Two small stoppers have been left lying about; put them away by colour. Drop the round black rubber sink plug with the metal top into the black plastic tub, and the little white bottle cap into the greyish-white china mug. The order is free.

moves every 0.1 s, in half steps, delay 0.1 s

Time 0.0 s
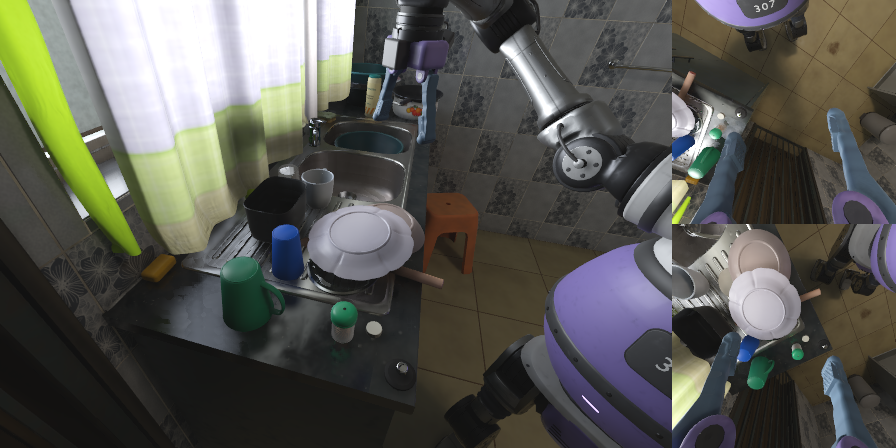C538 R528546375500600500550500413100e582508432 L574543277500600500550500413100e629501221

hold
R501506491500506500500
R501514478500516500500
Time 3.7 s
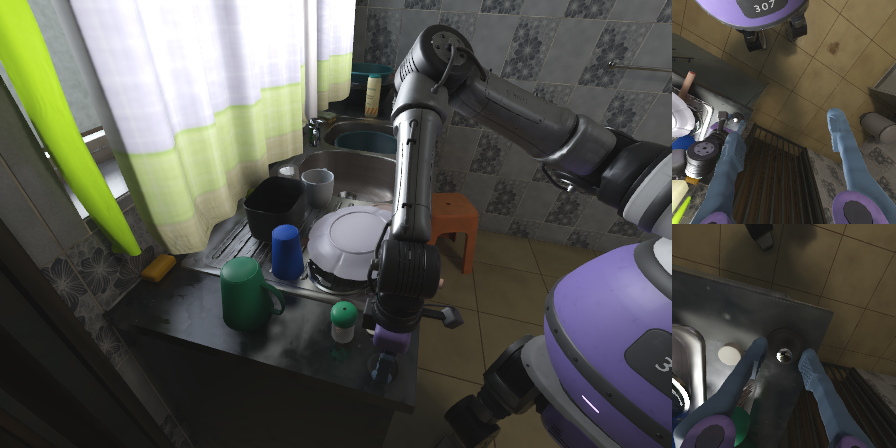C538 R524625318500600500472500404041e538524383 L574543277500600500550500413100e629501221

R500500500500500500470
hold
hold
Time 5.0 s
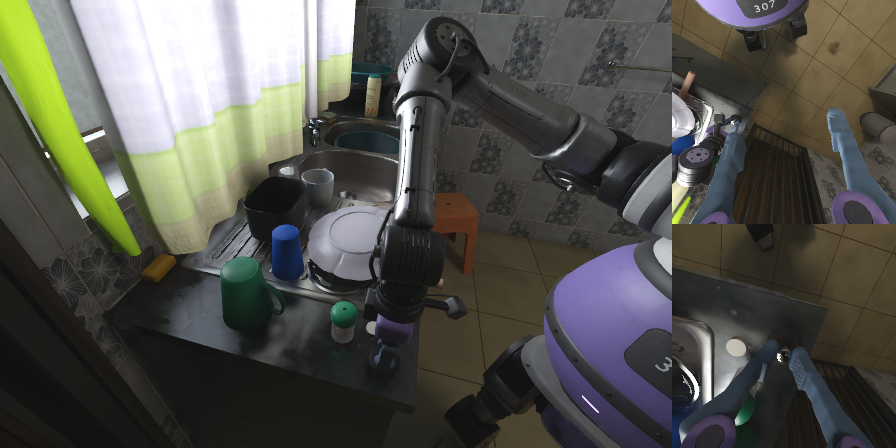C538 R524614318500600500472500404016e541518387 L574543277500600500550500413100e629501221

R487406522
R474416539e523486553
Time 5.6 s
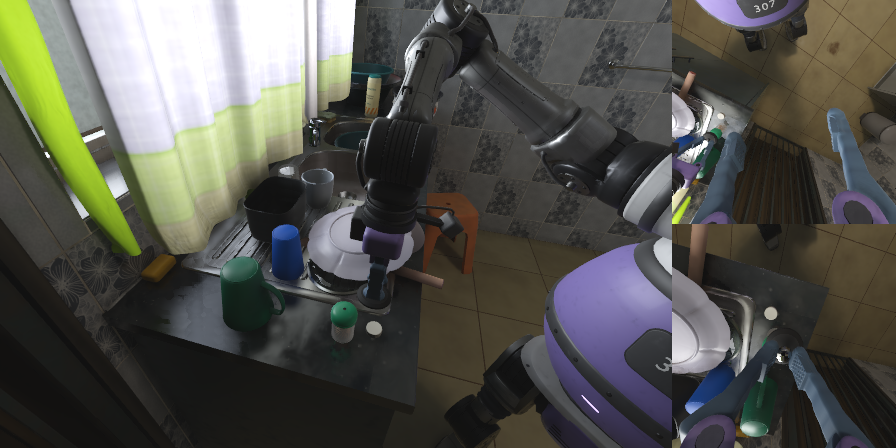C538 R515588333499600499473499404016e549516406 L574543277500600500550500413100e629501221

R448480585
R448486585
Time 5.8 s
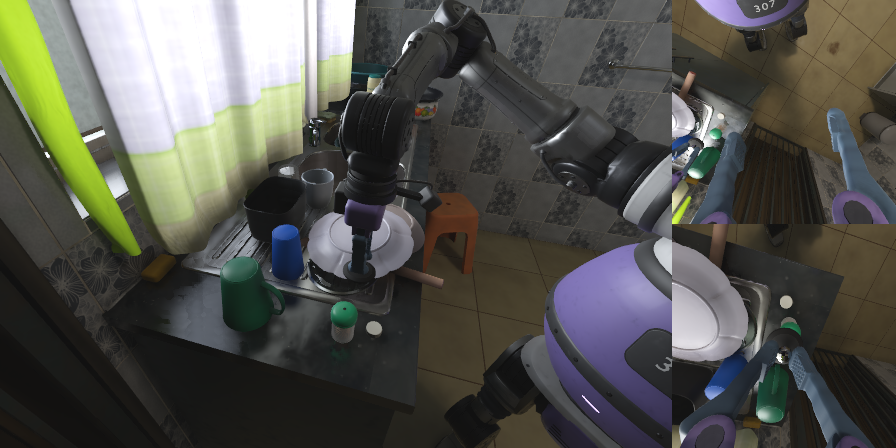C538 R509586343498600500473500404016e551518412 L574543277500600500550500413100e629501221

R446492585501502502500
R446496587503502503500
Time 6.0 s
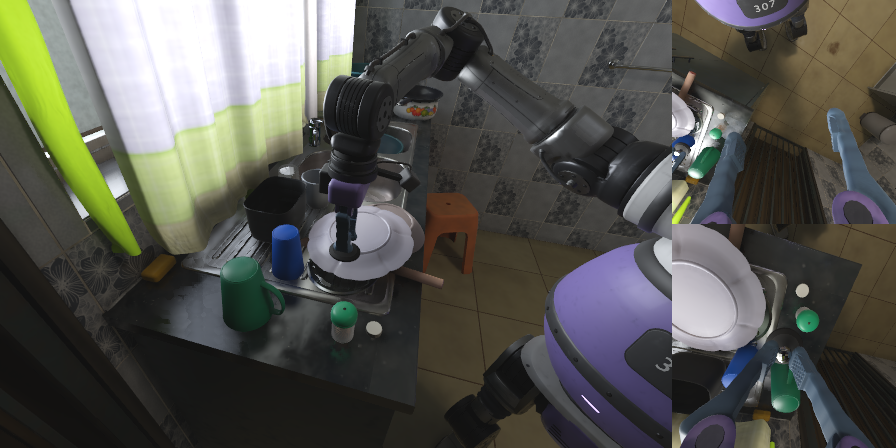C538 R503584352498600500472499404016e553521416 L574543277500600500550500413100e629501221

R446498587503500503500
R446500585
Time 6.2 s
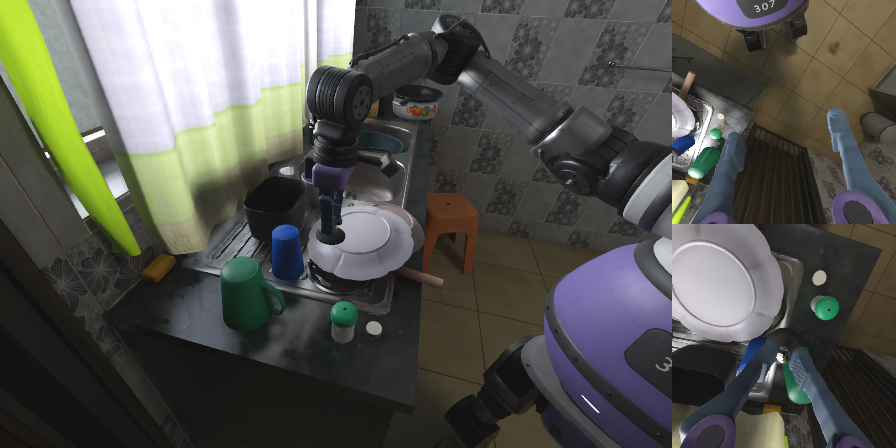C538 R497584362497600501472500404016e554523420 L574543277500600500550500413100e629501221

R446500585501500504500e507528525
R446500587
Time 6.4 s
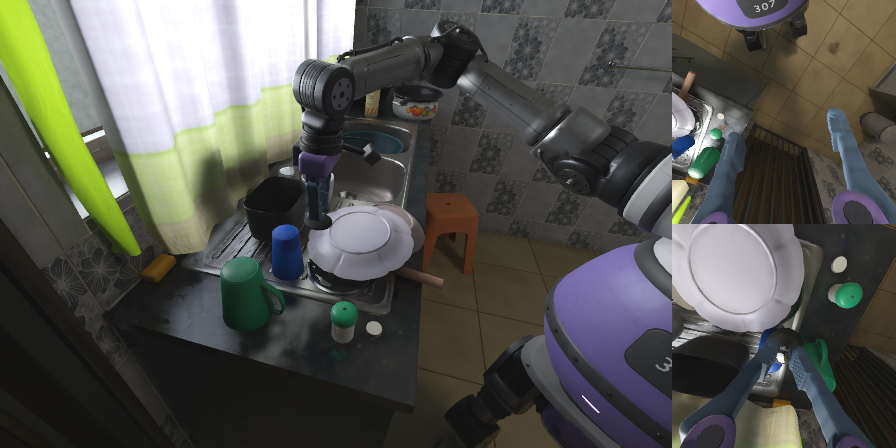C538 R491584372496600501472500404016e555526423 L574543277500600500550500413100e629501221

R446502587
R448504585503500503500
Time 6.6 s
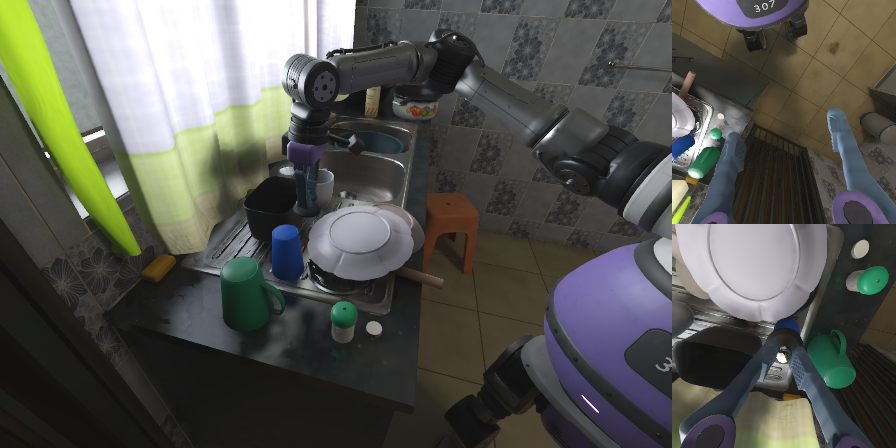C538 R485584382495600501472499404016e555528424 L574543277500600500550500413100e629501221

R448504585
R446506585
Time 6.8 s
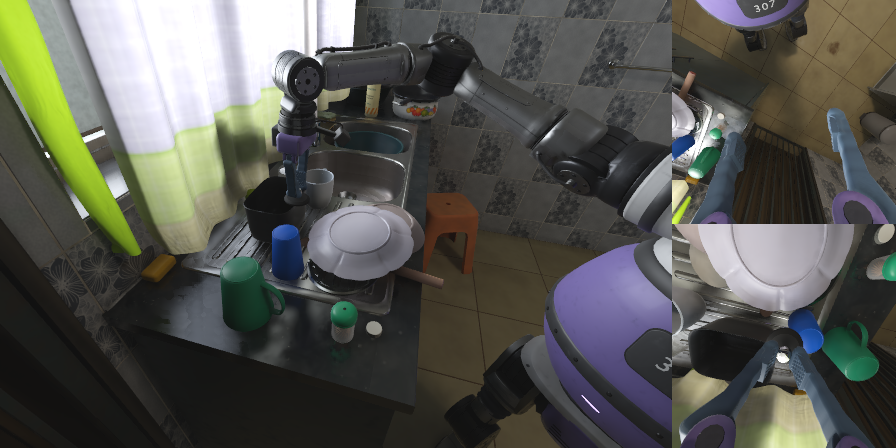C538 R479584391495600502472500404016e555529424 L574543277500600500550500413100e629501221

R447510583501500504500
R454514572
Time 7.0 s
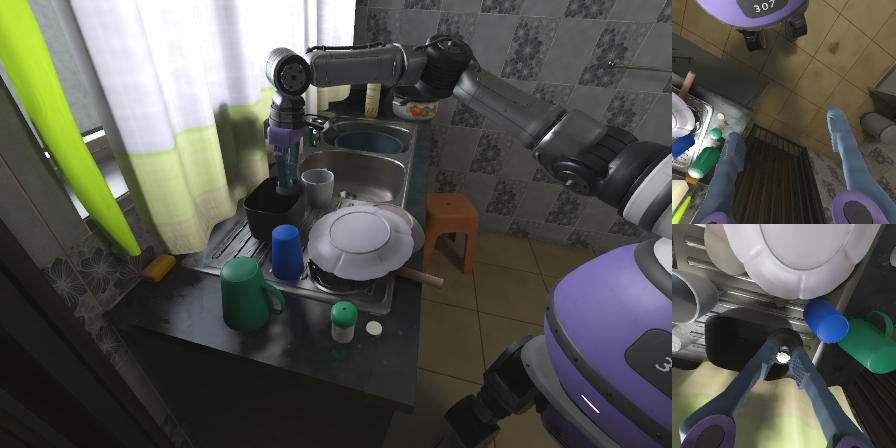C538 R473585401494600501472500404016e553530422 L574543277500600500550500413100e629501221

R463518558
R475518537
